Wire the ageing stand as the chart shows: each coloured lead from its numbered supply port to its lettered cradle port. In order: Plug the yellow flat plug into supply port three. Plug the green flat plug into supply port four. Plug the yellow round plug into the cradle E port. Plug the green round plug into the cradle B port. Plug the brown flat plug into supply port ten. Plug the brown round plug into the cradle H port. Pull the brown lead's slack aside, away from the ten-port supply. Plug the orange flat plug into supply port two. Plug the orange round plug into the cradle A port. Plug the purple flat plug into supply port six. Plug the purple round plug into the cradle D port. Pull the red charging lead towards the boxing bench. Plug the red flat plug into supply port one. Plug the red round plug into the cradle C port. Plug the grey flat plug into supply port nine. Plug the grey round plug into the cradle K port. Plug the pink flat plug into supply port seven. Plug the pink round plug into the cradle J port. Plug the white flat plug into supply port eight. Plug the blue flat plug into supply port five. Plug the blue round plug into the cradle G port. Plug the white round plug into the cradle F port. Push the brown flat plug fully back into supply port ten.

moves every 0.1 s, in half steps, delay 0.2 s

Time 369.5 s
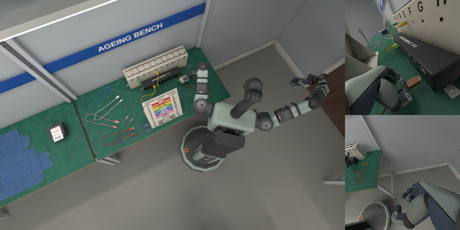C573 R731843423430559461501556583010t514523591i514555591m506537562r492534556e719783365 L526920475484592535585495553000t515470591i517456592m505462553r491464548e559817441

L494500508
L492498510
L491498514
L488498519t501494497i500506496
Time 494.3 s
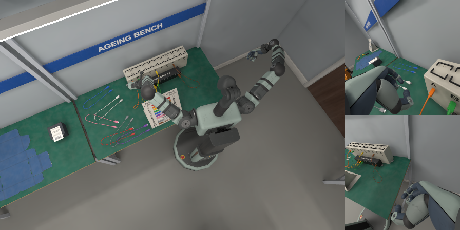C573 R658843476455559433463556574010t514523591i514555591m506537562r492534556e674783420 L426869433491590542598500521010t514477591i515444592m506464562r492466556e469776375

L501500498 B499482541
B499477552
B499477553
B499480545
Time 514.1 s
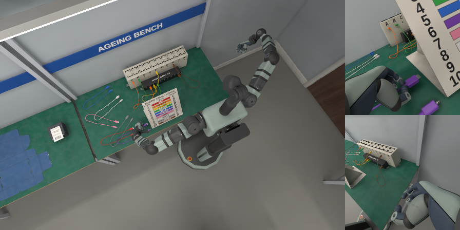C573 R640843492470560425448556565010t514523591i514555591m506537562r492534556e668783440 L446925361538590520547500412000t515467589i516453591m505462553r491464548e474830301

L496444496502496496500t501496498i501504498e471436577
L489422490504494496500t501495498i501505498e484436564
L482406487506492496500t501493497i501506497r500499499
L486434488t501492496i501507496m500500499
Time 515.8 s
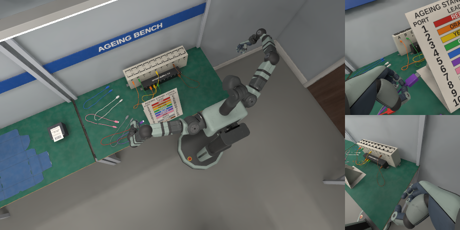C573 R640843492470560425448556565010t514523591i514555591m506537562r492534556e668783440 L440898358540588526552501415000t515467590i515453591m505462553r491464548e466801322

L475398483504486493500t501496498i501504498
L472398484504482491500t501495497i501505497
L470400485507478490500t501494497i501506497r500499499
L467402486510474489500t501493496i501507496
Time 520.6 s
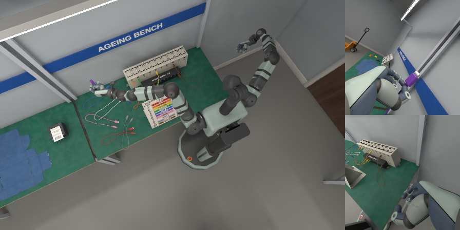C573 R641843492470559425448556565010t514523591i514555591m506537562r492534556e668782440 L386778390440510580580495560000t515466590i516453592m505462553r491463547e504758371

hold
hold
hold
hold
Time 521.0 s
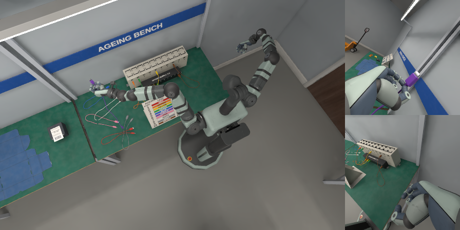C573 R641843492470559425448556565010t514523591i514555591m506537562r492534556e668782440 L386778390440510580580495560000t515466590i516453592m505462553r491463547e504758371

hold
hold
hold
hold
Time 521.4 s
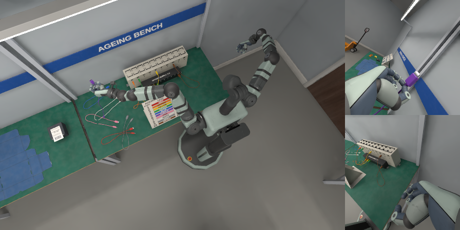C573 R641843492470559425448556565010t514523591i514555591m506537562r492534556e668782440 L386778390440510580580495560000t515466590i516453592m505462553r491463547e504758371

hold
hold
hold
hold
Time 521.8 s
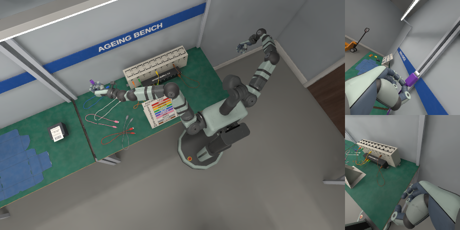C573 R641843492470559425448556565010t514523591i514555591m506537562r492534556e668782440 L386778390440510580580495560000t515466590i516453592m505462553r491463547e504758371

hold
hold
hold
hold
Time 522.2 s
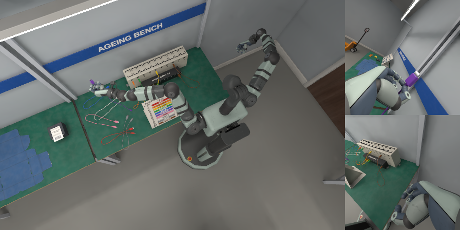C573 R641843492470559425448556565010t514523591i514555591m506537562r492534556e668782440 L386778390440510580580495560000t515466590i516453592m505462553r491463547e504758371

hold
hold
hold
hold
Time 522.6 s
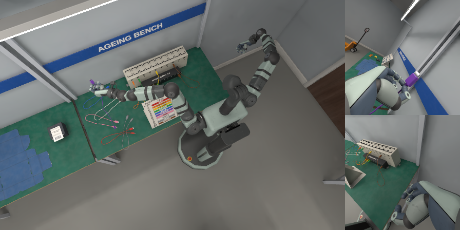C573 R641843492470559425448556565010t514523591i514555591m506537562r492534556e668782440 L386778390440510580580495560000t515466590i516453592m505462553r491463547e504758371

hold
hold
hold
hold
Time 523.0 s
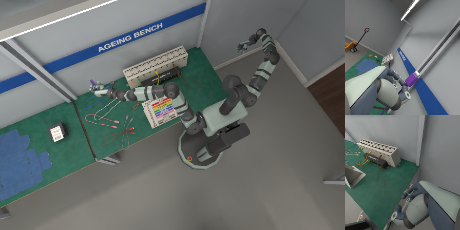C573 R641843492470559425448556565010t514523591i514555591m506537562r492534556e668782440 L386778390440510580580495560000t515466590i516453592m505462553r491463547e504758371

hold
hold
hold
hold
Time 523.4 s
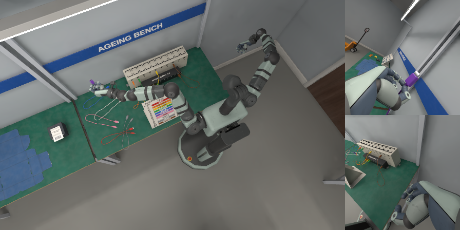C573 R641843492470559425448556565010t514523591i514555591m506537562r492534556e668782440 L386778390440510580580495560000t515466590i516453592m505462553r491463547e504758371

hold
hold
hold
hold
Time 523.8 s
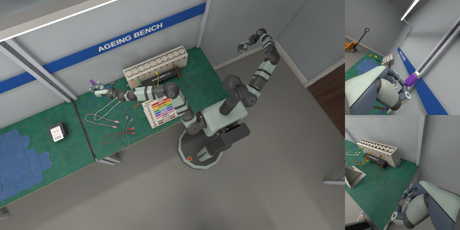C573 R641843492470559425448556565010t514523591i514555591m506537562r492534556e668782440 L386778390440510580580495560000t515466590i516453592m505462553r491463547e504758371

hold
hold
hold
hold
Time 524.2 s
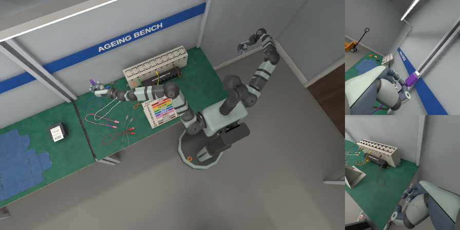C573 R641843492470559425448556565010t514523591i514555591m506537562r492534556e668782440 L386778390440510580580495560000t515466590i516453592m505462553r491463547e504758371

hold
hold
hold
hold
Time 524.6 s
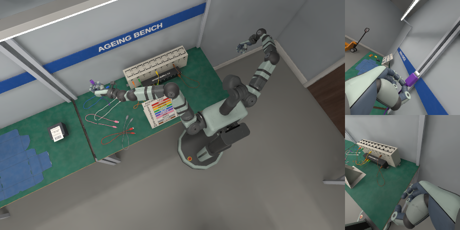C573 R641843492470559425448556565010t514523591i514555591m506537562r492534556e668782440 L386778390440510580580495560000t515466590i516453592m505462553r491463547e504758371

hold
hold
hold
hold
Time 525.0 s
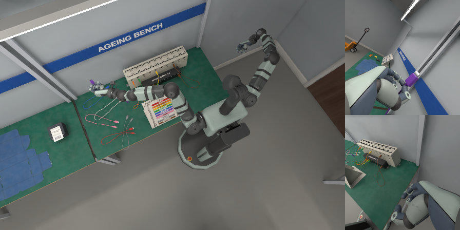C573 R641843492470559425448556565010t514523591i514555591m506537562r492534556e668782440 L386778390440510580580495560000t515466590i516453592m505462553r491463547e504758371

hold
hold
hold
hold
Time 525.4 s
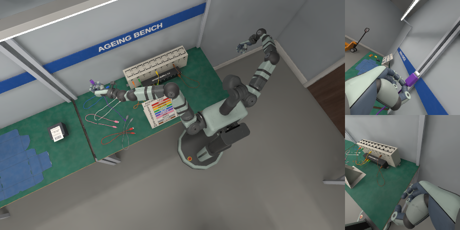C573 R641843492470559425448556565010t514523591i514555591m506537562r492534556e668782440 L386778390440510580580495560000t515466590i516453592m505462553r491463547e504758371

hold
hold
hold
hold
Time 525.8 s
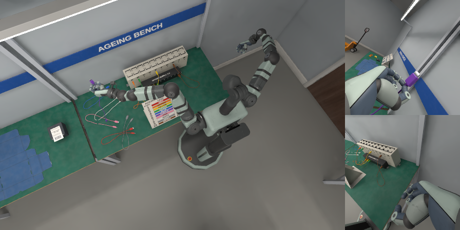C573 R641843492470559425448556565010t514523591i514555591m506537562r492534556e668782440 L386778390440510580580495560000t515466590i516453592m505462553r491463547e504758371

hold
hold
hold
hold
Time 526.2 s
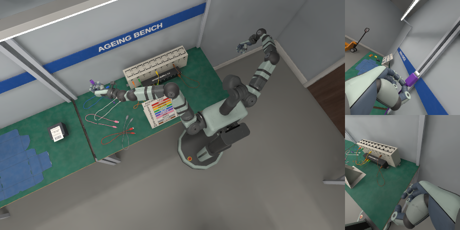C573 R641843492470559425448556565010t514523591i514555591m506537562r492534556e668782440 L386778390440510580580495560000t515466590i516453592m505462553r491463547e504758371

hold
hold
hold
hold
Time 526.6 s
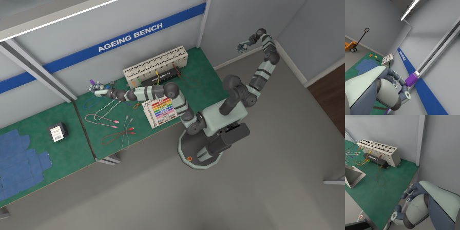C573 R641843492470559425448556565010t514523591i514555591m506537562r492534556e668782440 L386778390440510580580495560000t515466590i516453592m505462553r491463547e504758371

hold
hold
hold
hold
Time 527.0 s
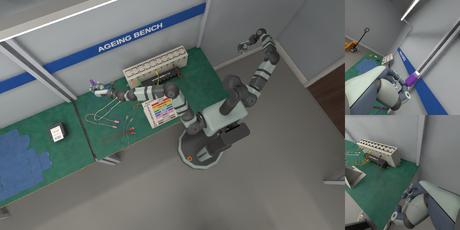C573 R641843492470559425448556565010t514523591i514555591m506537562r492534556e668782440 L386778390440510580580495560000t515466590i516453592m505462553r491463547e504758371

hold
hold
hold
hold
